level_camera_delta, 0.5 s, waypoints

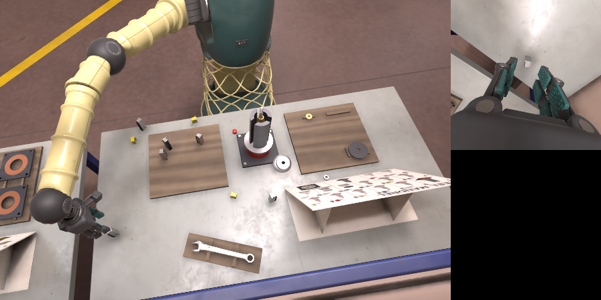R -455 851 180, 0 100 1, 54 1 -84, 43. Base. Camera 993, -5 89 45, 100 6 0

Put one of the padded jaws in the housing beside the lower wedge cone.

R489535491499500501501 B500500500
